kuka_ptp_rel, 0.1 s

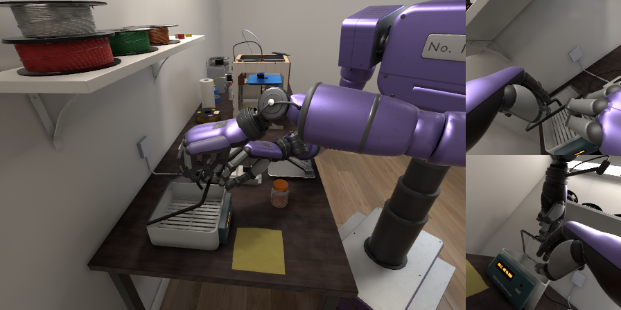R joints -10 12 -5 126 -42 -31 49, 739 -421 891, 79 -18 -59, 57 -13 81, 20, tips 26 59 217, 41 105 219, 11 105 219, -17 70 116, -37 69 105. L joints 83 -16 -86 56 47 -44 39, 841 -422 974, 21 -20 -96, -67 68 -29, 4, tips 26 -67 217, 41 -97 220, 11 -98 220, -17 -75 98, -39 -73 89. Torso joints 461. Camera 1119 126 1420, -51 -68 -53, -79 62 -3

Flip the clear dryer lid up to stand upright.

R: GRIP(20.5)
L: PTP_REL {A1 0.06, A2 -0.07, A3 0.06, A4 -0.03, A5 0.03, A6 -0.08, A7 -0.01}
L: GRIP(3.8)
L: SET_thumb({thumb_x 0.1, thumb_y 3.1, thumb_z 1.0})
L: SET_index({index_x 0.1, index_y -2.1, index_z 0.9})
L: SET_middle({middle_x 0.1, middle_y -2.1, middle_z 1.0})
